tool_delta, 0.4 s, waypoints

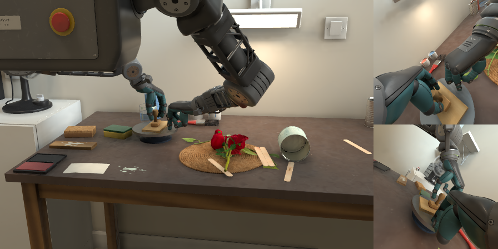R -66 448 1432, -37 89 27, -72 -45 52, 0, tips 21 44 80, 17 50 125, 6 43 75, -10 40 66. L -123 411 1464, 1 100 0, -58 0 -81, 32, tips 15 -23 125, 24 -70 125, 6 -71 126, -10 -40 65. Base. Camera 502, -1 29 96, 100 2 0

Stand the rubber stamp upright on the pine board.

R501499502500500500500t500500500i499499499m500500500r500500500 L500501479500500500525t500516500i500484500m500484500r500500500 B500500500
